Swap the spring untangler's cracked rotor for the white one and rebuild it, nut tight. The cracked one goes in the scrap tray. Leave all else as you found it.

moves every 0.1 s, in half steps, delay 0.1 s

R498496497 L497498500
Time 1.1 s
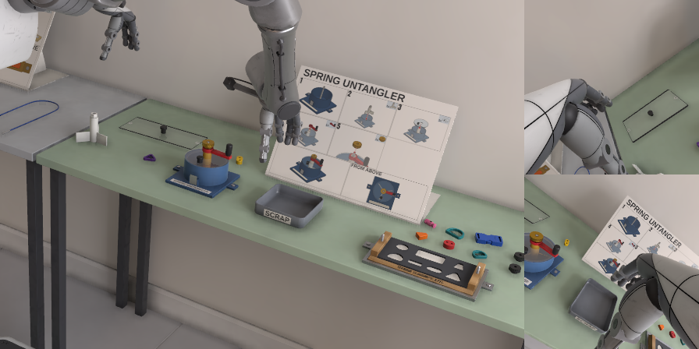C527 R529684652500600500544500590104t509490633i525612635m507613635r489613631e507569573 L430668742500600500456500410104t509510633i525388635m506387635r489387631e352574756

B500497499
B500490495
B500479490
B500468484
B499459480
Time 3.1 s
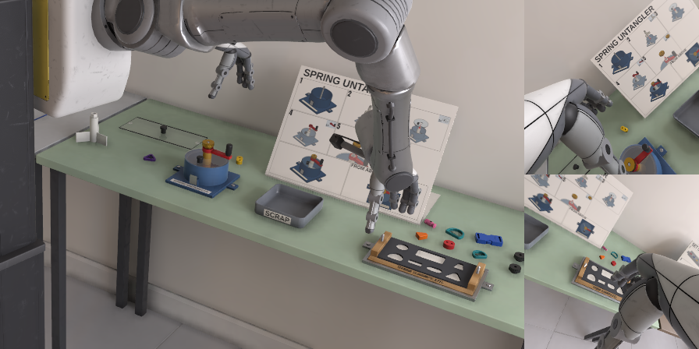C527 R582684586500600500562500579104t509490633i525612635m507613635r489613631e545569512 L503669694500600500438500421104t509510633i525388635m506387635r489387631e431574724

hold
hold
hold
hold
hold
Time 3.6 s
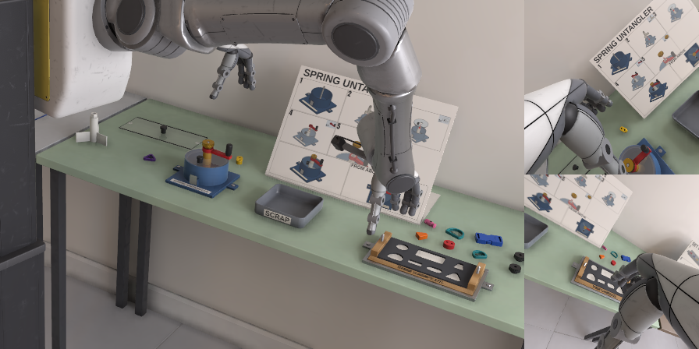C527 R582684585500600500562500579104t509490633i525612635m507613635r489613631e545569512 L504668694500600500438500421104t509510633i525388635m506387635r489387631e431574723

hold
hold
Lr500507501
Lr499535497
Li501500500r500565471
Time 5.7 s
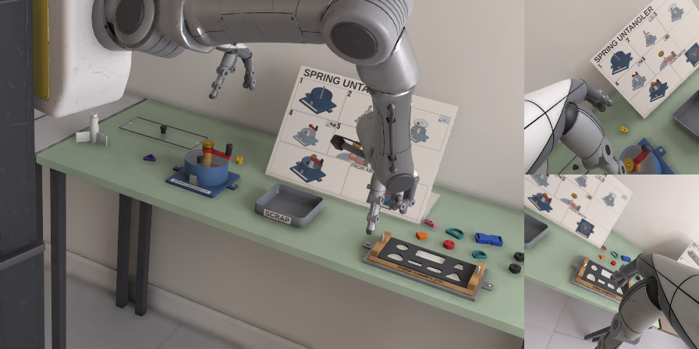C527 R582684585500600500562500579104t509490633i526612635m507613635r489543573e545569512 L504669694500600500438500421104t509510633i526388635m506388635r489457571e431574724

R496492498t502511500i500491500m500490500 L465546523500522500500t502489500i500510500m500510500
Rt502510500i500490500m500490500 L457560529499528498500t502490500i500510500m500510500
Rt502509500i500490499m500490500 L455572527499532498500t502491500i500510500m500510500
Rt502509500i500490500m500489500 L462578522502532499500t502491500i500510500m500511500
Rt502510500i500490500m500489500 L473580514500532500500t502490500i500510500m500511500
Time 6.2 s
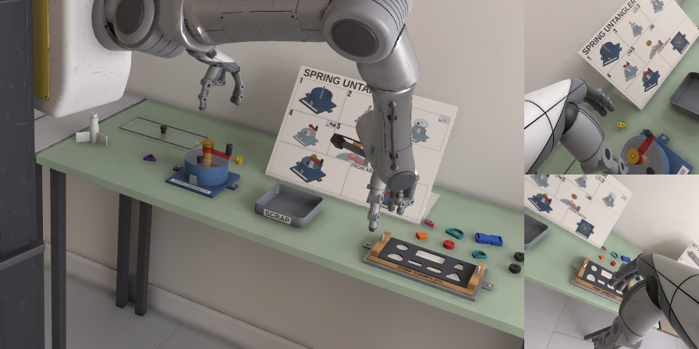C527 R582684586500600500562500579075t511505634i526596635m506598635r489543572e545568513 L495684700500600500422500437076t511495634i526404636m506402635r489457571e421583730

Rt502511500i500490500m500489500 L483578510499530498500t502489500i500510500m500511500
Rt502510500i500489500m500489500 L489564505499524498500t502490500i500510500m500511500
Rt500503500i500498500m500498500 L494542502499514498500t500490499i499505499m500505499r500500499
Rt501519497i499490499m500490498r500500498 L497520500502508499500t500502500i500501500m501500500r500500501
Rt500499500i500498500m500498500r500500499 L497506500t500502500i500502500m500501500r500500501
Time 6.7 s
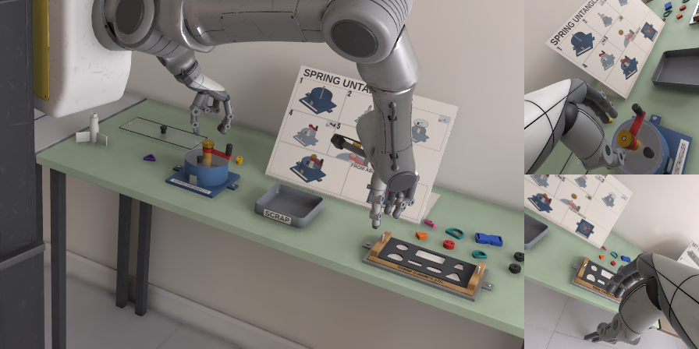C527 R582684586500600500562500579050t513518634i526584636m506584635r489543571e545569513 L492700702500600500411500455046t514479634i525417635m506417635r489457571e418592732

Rt500500501i500497500m500497500r500500501 L497500500t500499500i500502500m500501500
Rt499494501r500500501 Lt502476495i499512498m500511497r500500497
Lt500500501i500501500m500501500r500500499
Lt499504501m500499501
Lm500496502
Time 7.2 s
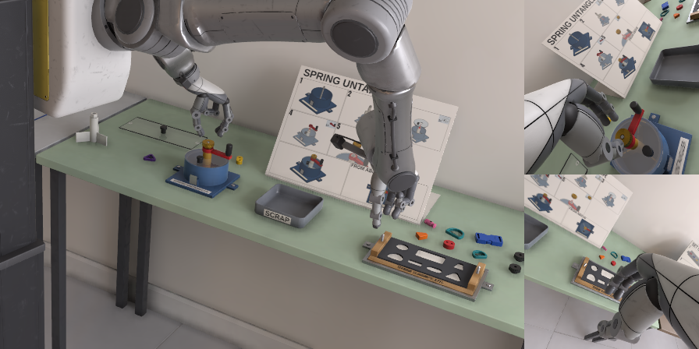C527 R582684585500600500562500579043t514521634i525580635m506580635r489543571e545569513 L492701702500600501410500456035t515473633i525423635m507421634r489457570e418592732

L496496498r500500501
Li500499500
hold
hold
hold
L497512500t501497500i500503500m500503500
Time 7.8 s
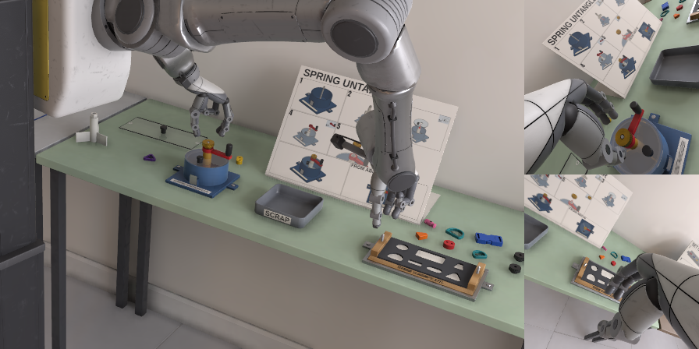C527 R582684585500600500562500579043t514521634i525580635m506580635r489543571e545569513 L492700702500600501410500456045t514480634i525419636m507419635r489457571e418592732

L499526498t501495500i500505500m500505500
L499530498t501495500i500505500m500505500
L499524498t501496500i500505500m500505500
L497514500499500498500t501496500i500505500m500505500
L496508498t501496500i500505500m500505500
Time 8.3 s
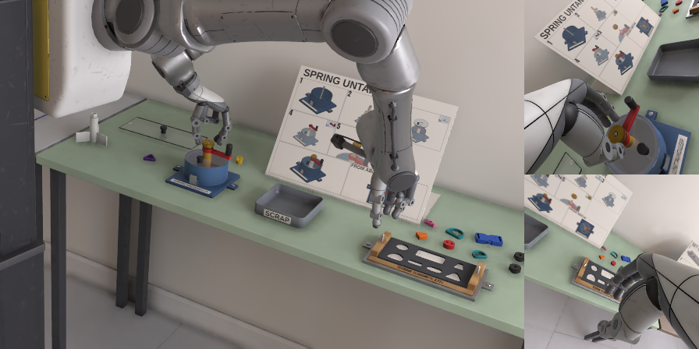C527 R582684586500600500562500579043t514521634i525580635m506580635r489543571e545569513 L492706701500600500410500456031t515474634i525426636m507426636r489457571e419597731

Lt501496500i500505500m500505500
Lt501496500i500505500m500505500
L497498500t500501500i500505500m500503500
L494500499t501491498i500505499m500505498
L493500497t503470489i498514495m499514493r500500497
Lt506453477i496523490m499523488
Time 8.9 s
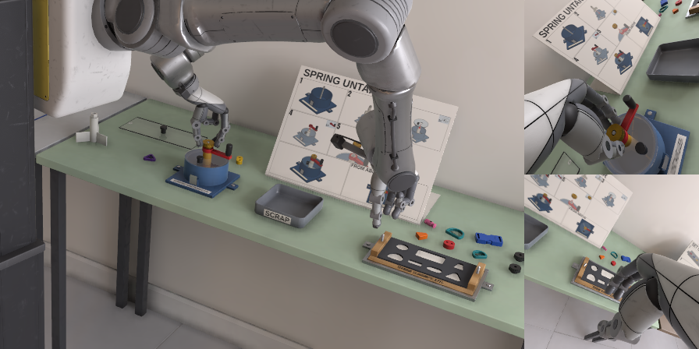C527 R582684585500600500562500579043t514521634i525580635m506580635r489543571e545569513 L492707701500600500410500456023t515470634i526432636m507430636r489457571e418598731

L493498497t507450472i496526488m499526486r500500497
L492498496t507451473i496527488r500500497
Lt507452474r500500497
L496496498500492500500t506455475i489522490r500500497
L502496499500456500500t505458476i487521490m504526486r500499497e521524488
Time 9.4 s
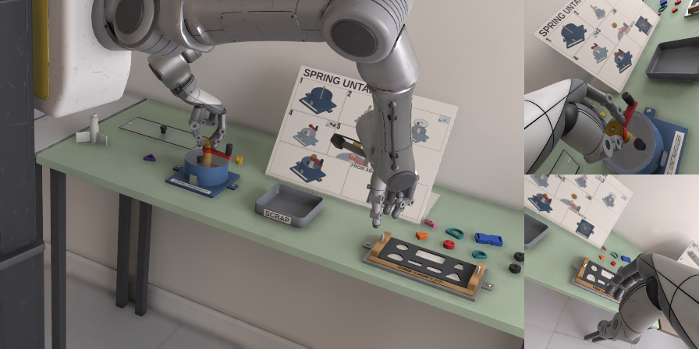C527 R582684586500600500562500579043t514521634i525580635m506580635r489543571e545569513 L490707701500600500410500455012t516463632i535437634m501432634r489457566e418599731

L503496498500414500500t505458476i487523489r500499497
L503496500500392500500t505459476i488524488m504529484r500499497
R498496497 L499498496500396500500t506457475i493532485m500527485r500499497
L500498490501432502500t506454474m498523487
Lt507453473i497530487m500519489r500499499
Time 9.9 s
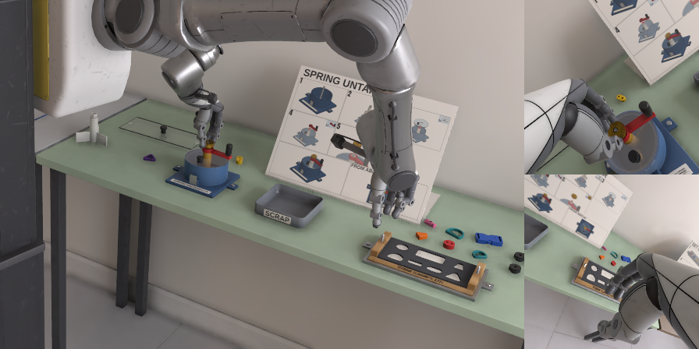C527 R582684586500600500562500579043t514521634i525580635m506580635r489543571e545568513 L490707702500600500464500407017t516466633i527429636m506437633r489455561e426611725

L506498491t506454474i493528488r500499499
Lt506454474m495519490
Lt504464484i488520493m497514493
L511494495499502498500t501487496i497508498m499504498
L513492501t500501500i503502499m501499500r500501501
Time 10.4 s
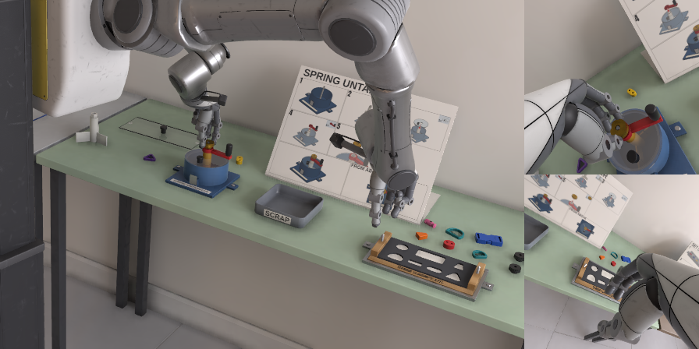C527 R582684586500600500562500579043t514521634i525580635m506580635r489543571e545569513 L490707702499600501470500405016t516465633i532429636m508437633r489454560e427611725

Lt500501500i502501499m501499500
Li502500500m501499500
Lt500498499i501498500m501500499
Lt500499499i500496500m501498499r500500501
Lt500502500i497494500m500495500r500501504
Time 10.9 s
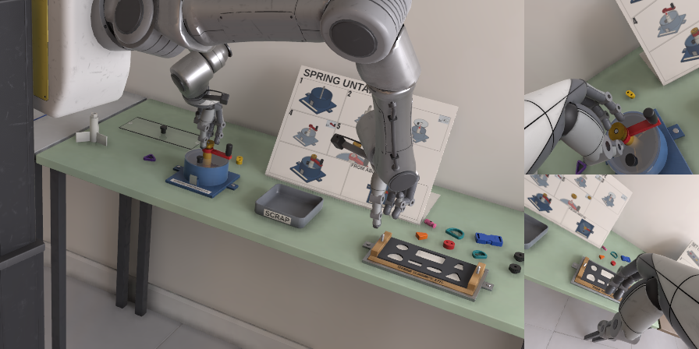C527 R582684585500600500562500579043t514521634i525580635m506580635r489543571e545569513 L491707702500600500469500405025t515471634i535430635m510431634r489455561e427611725

L500498500500502500500t499505500i495493500m499491500r500501506
L498496501500514500500t499505500i494496500m498491501r500501506
L497496500500528500500t499503500i495499500m498496501r500501506
L497496500500536500500i496500501m498501501
L497498500499538498500i497500500
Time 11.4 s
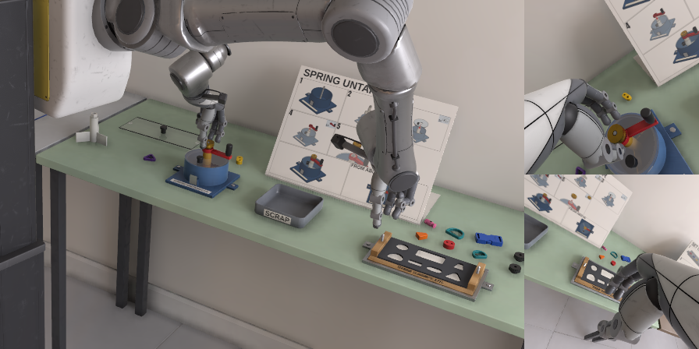C527 R582684585500600500562500579043t514521634i525580635m506580635r489543571e545568513 L492706702499600500457500410038t514476634i528423635m508422635r489457569e425608727

L497498500499538498500t500499500i498500500r500500501
L497498500500538500500
L497496500500538500500
L497496500499538498500
L497496500499536498500
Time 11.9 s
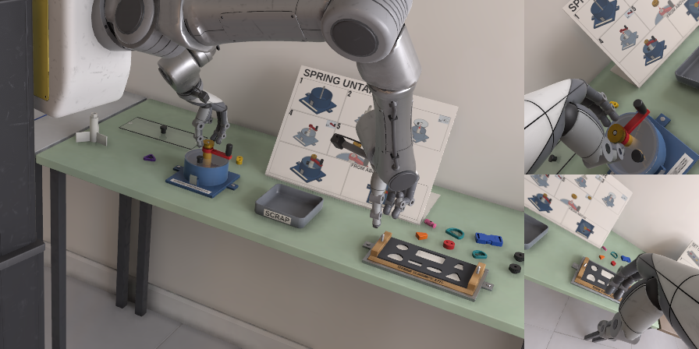C527 R582684585500600500562500579043t514521634i525580635m506580635r489543571e545568513 L492706702499600500429500430036t514475634i526423635m507424635r489457571e420602730

L496498501500536500500
L497498500499538498500
L497498500499538498500
L497496500500536500500
L497496500500534500500
